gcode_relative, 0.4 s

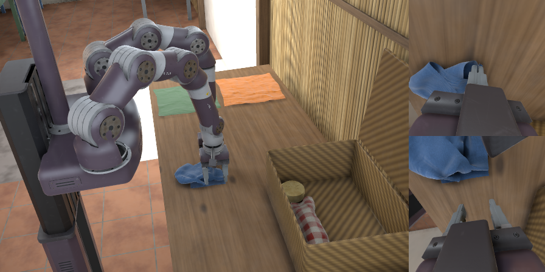R 374 63 75, 0 0 -100, 100 -3 0, 56. L 393 250 17, -1 0 -100, 100 -3 -1, 2. Base. Camera 204 -1091 1011, 10 83 -54, 98 -17 -8

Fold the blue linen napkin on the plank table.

T1 G91 G1 X0.1 Y0.5 Z-0.8
T2 G91 G1 X8.3 Y11.9 Z15.3 A0.0 B0.0 C0.0 S0.9
